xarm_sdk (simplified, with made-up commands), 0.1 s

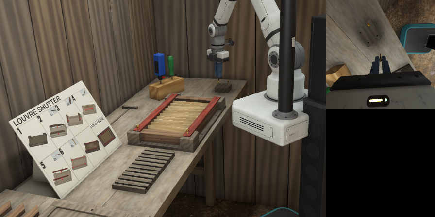R 545 -62 112, 0 -1 -100, -100 -8 0, 8. Base. Camera -1087 1289 769, 79 -49 -36, -55 -83 -7
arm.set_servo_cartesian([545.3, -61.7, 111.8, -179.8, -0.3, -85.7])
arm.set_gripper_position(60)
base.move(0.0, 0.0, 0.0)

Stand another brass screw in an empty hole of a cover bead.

arm.set_servo_cartesian([507.3, -24.9, 114.6, -180.3, 0.1, -83.2])
arm.set_gripper_position(0)
